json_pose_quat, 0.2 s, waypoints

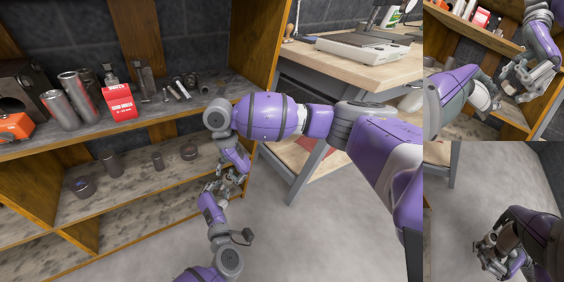R 450 -288 629, 14 30 -94, -79 -54 -29, 32, tips 15 15 124, 15 79 125, 6 44 74, -10 40 66. L 460 -267 585, 48 -81 -33, -86 -37 -35, 13, tips 15 -26 124, 23 -55 126, 7 -54 126, -11 -44 55. Head -36 42. Camera 215 -49 1083, 60 -44 -67, -59 -81 0
{"right": {"position": [0.450, -0.288, 0.629], "rotation": [0.166, -0.877, 0.452, 0.005], "gripper": 0.032, "thumb": [0.015, 0.015, 0.124], "index": [0.015, 0.079, 0.125], "middle": [0.006, 0.044, 0.074], "ring": [-0.010, 0.040, 0.066]}, "left": {"position": [0.460, -0.267, 0.585], "rotation": [0.188, 0.621, -0.530, 0.547], "gripper": 0.013, "thumb": [0.015, -0.026, 0.124], "index": [0.023, -0.055, 0.126], "middle": [0.007, -0.054, 0.126], "ring": [-0.011, -0.044, 0.055]}, "head": [-0.632, 0.735]}

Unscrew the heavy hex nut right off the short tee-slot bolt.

{"right": {"position": [0.449, -0.288, 0.629], "rotation": [0.161, -0.747, 0.644, 0.041], "gripper": 0.031, "thumb": [0.015, 0.014, 0.124]}, "left": {"position": [0.460, -0.266, 0.585], "gripper": 0.000, "thumb": [0.020, -0.055, 0.114], "index": [0.020, -0.041, 0.120], "middle": [0.005, -0.044, 0.120]}}
